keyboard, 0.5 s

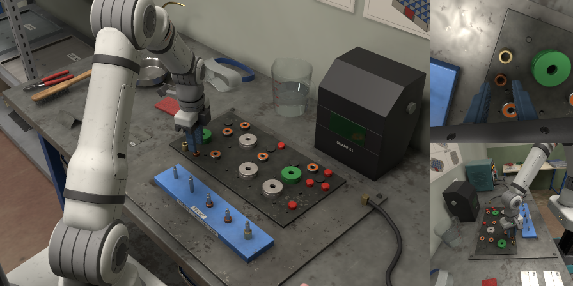R -98 864 1124, 1 100 0, 43 -1 90, 28. Base. Camera 1823, -3 61 79, 100 5 0

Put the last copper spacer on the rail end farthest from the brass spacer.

> a1 f21
